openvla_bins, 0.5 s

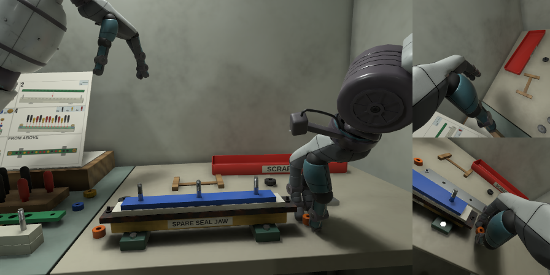R 190 141 444, 4 98 17, -5 -17 98, 12, tips 21 41 153, 34 74 154, 8 72 153. L -219 -176 639, 3 98 17, -53 16 -83, 119, tips 21 13 152, 30 -130 154, 6 -130 154. Base. Camera 242, -3 -98 -17

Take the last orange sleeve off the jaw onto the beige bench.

128 128 128 128 128 128 33 127 119 130 129 135 129 127 131 129 128 128 128 128 128 128 255 128 128 128 128 128 128 128 128 128 128 128 128
